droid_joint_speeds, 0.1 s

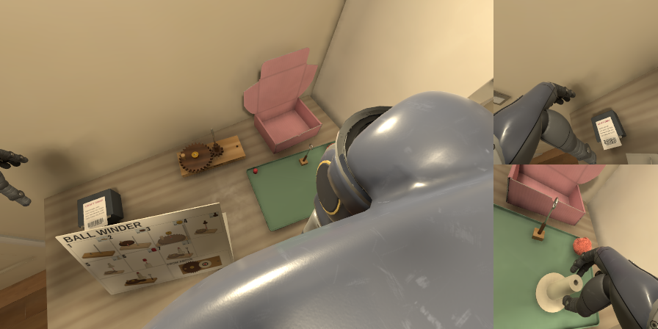R joints 28 -12 59 97 40 -68 -56, 146 -515 98, 0 0 -100, 80 -60 0, 42, tips 15 18 124, 24 75 125, 6 75 125, -10 41 66, -22 39 59. L joints 53 54 -48 106 41 -99 18, 508 289 390, 0 0 -100, -100 0 0, 96, tips 15 12 123, 21 -106 124, 4 -106 125, -13 -107 122, -28 -104 102. Torso joints 733. Base. Head -33 62. Camera 86 -35 795, 39 -26 -88, -55 -84 0

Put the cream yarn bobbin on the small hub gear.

[0.00, 0.00, 0.00, 0.00, 0.00, 0.00, 0.00, 0.61, -0.003, 0.034, 0.000, 0.001, -0.044, -0.001, 0.000, -0.034, 0.000, 0.000, 0.000, 0.000, 0.000, 0.000, 0.000, 0.00, 0.00, 0.00, 0.00, 0.00, 0.00, 0.00, 0.00, 0.000, 0.000, 0.000, 0.000, 0.000, 0.000, 0.000, 0.000, 0.000, 0.000, 0.000, 0.000, 0.000, 0.000, 0.000, 0.000, 0.000, 0.000, 0.00, 0.00, 0.00]
